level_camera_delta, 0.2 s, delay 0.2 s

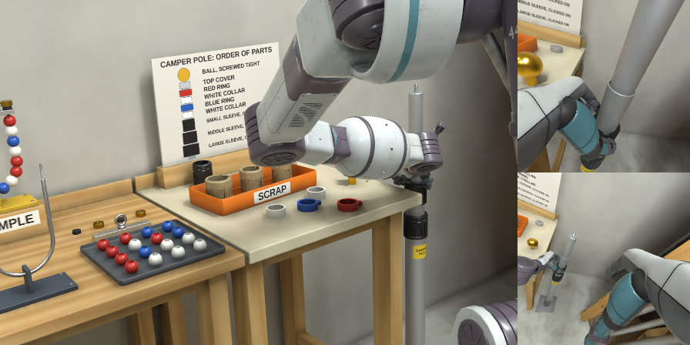R 626 201 1493, 0 100 0, -18 0 98, 119, tips 21 -14 152, 30 130 154, 6 130 155. L 393 568 1708, 47 71 53, 76 -1 -66, 34, tips 22 -21 153, 22 -94 154, 9 -55 78. Camera 1367, -2 29 96, 100 7 0

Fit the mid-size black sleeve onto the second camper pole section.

R500500500t500500500i500500500 L499501502500500500488t500500500i500499500m500501501
